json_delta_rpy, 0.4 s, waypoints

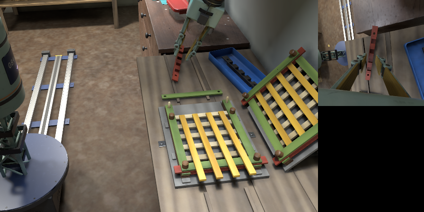R 812 -12 56, -34 14 -93, 90 -25 -36, 38. Camera 563 -1142 706, 10 77 -63, 99 -13 -1

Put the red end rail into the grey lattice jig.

{"arm": {"position": {"x": -11.9, "y": 5.0, "z": -32.4}, "rotation": {"roll": 0.6, "pitch": 0.6, "yaw": -0.3}}}
